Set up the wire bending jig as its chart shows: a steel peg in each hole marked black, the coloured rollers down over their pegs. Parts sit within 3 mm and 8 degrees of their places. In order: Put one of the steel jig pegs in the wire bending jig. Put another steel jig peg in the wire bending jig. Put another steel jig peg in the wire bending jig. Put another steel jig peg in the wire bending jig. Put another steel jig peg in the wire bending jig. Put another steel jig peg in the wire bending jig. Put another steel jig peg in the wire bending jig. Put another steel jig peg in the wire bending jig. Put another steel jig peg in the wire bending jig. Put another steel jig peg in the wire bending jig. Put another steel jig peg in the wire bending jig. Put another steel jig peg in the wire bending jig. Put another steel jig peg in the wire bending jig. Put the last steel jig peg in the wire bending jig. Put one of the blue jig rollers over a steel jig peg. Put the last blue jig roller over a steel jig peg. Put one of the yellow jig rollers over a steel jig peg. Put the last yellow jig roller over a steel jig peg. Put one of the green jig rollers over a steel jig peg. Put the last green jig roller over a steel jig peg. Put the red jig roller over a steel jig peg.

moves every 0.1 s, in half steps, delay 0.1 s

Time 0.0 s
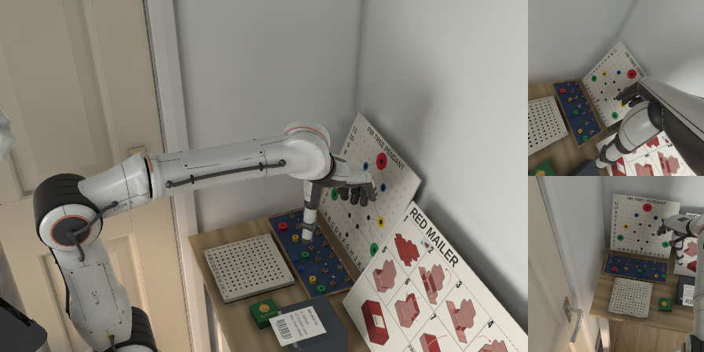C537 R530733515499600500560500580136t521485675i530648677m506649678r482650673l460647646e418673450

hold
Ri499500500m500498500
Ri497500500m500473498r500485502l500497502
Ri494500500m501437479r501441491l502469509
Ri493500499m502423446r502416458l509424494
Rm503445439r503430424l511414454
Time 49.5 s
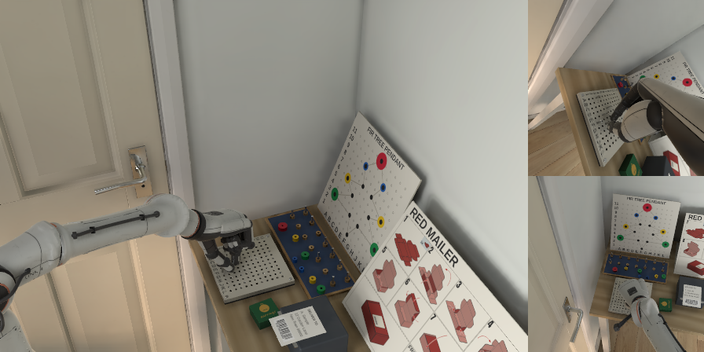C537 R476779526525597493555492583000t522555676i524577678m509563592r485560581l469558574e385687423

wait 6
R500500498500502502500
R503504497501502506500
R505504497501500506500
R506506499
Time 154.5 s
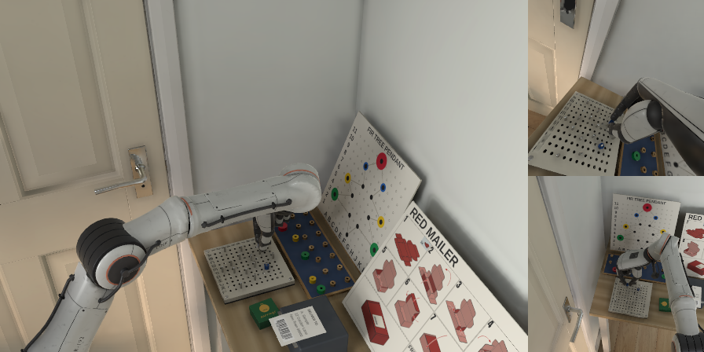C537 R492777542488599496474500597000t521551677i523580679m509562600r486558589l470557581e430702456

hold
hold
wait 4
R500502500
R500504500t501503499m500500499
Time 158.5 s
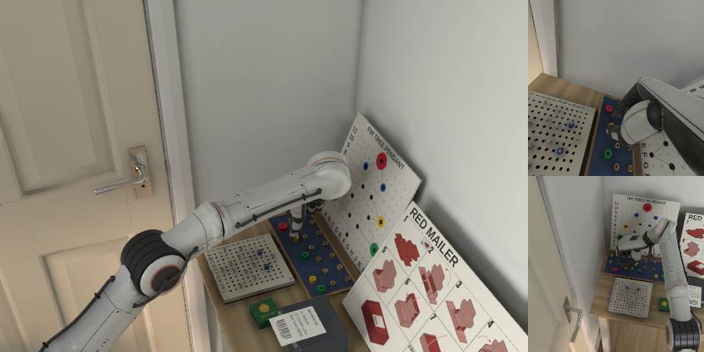C537 R515778556486599497490501600007t521546677i522587679m509562605r486558593l469556584e447721467

R501512502
hold
R500500500
hold
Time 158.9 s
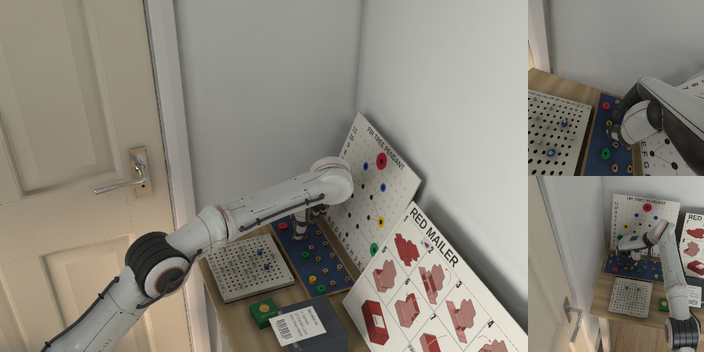C537 R516780556487599499492500600007t521546677i522587679m509562605r486558593l469556584e446720467

R499498498
hold
hold
hold
R496508501
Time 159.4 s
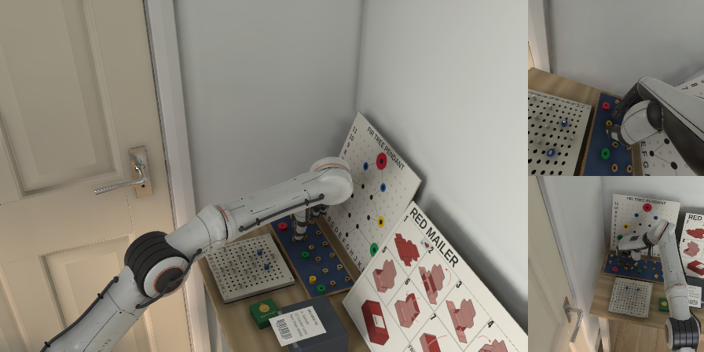C537 R516780556487599499492500600007t521546677i522587679m509562605r486558593l469556584e446720466

R494518501
R496518501
R498512500
R498508500
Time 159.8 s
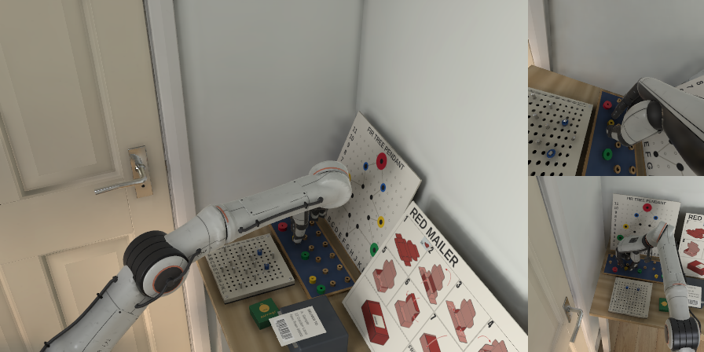C537 R515783557487599499492500600007t521546677i522587679m509562605r486558593l469556584e446720466

R499504498
R500500498
hold
hold
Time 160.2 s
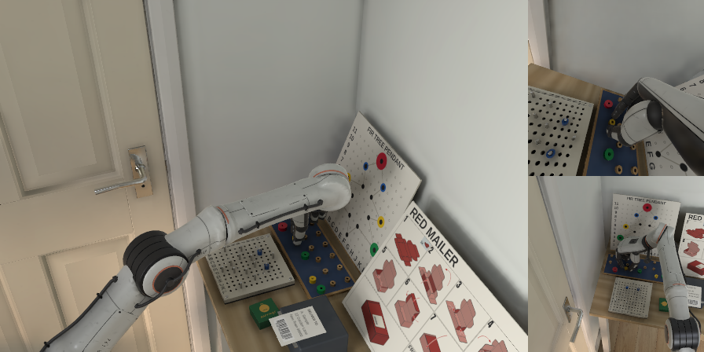C537 R515785557487599499492500600007t521546677i522587679m509562605r486558593l469556584e446720466

R498498500t500504500i500495500
Rt500506500i501493500
Rt500506500i501492500
Rt500501499i501496499
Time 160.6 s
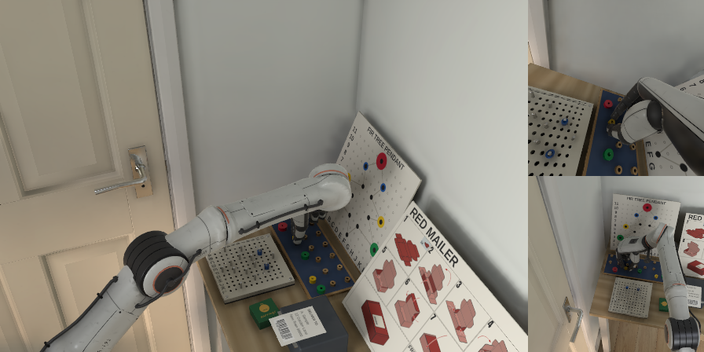C537 R515785557487599499492500600002t521549677i522583679m509562605r486558593l469556584e446720466

Rt500504498i501494497m500500499r500500499l501500499
Rt500505498m500500496r500500496l501500497
Ri500496499m500500495l501500496
Rm500500495r500500496
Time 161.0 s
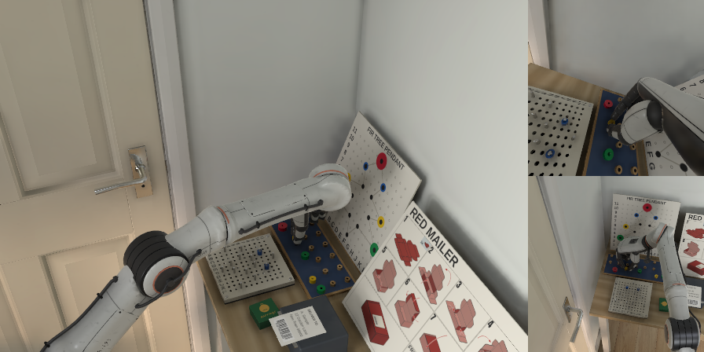C537 R515785557487599499492500600002t521549677i523582678m509562601r486557590l470556581e446720466

Rt501505499m500500496r500501497l500501497
hold
hold
R499486498
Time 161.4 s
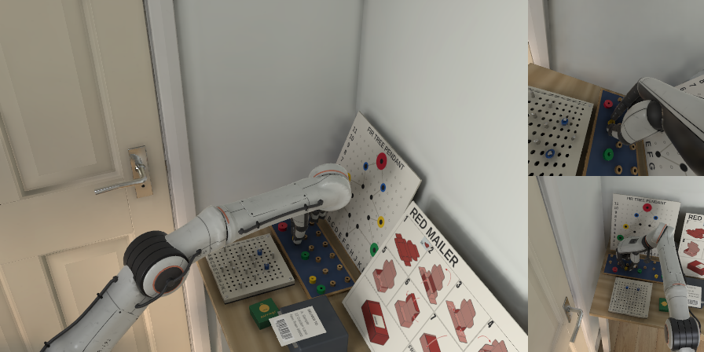C537 R515785557487599499492500600002t522549677i522582679m509562598r486558587l469557579e446720466

R497474497
R492462490500504500500
R485460478500508500500
R475468461500514500500
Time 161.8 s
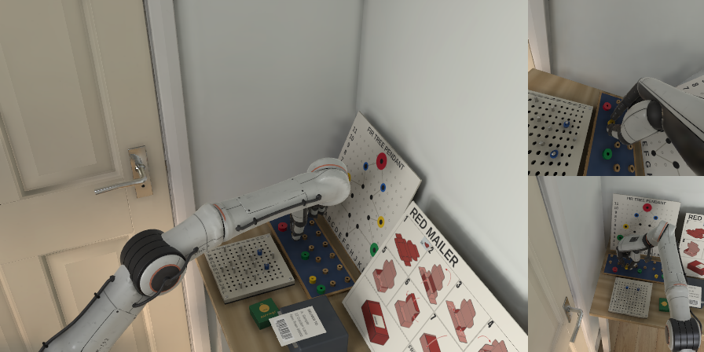C537 R514778554487599499495500600002t522549677i522582679m509562598r486558587l469557579e443716464

R463482448500520500500
R455492438500524500500
R450494428500530500500
R445496421500532500500
